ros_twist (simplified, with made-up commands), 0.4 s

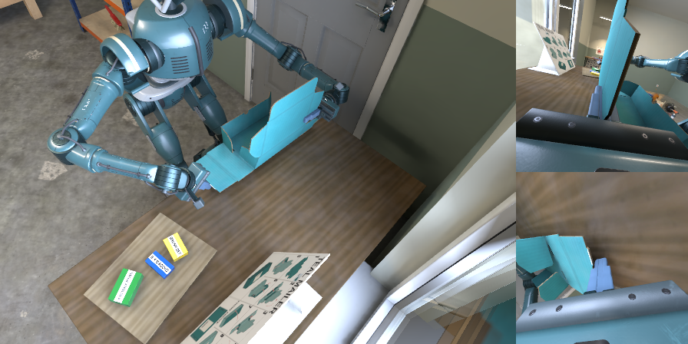R 462 -248 25, 1 58 -82, 1 -82 -58, 0. L 533 133 117, 0 -100 9, -100 0 1, 3. Base. Camera 966 -598 986, -37 43 -82, 71 70 5

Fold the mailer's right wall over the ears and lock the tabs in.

right_twist: {linear: {x: 0.000, y: 0.023, z: 0.024}, angular: {x: 0.00, y: 0.00, z: 0.00}}
right_gripper: {position: 0.000}
left_twist: {linear: {x: 0.001, y: -0.027, z: -0.003}, angular: {x: 0.23, y: -0.01, z: -0.01}}
left_gripper: {position: 0.000}
cmd_vel: {linear: {x: 0.000, y: 0.000}, angular: {z: 0.000}}
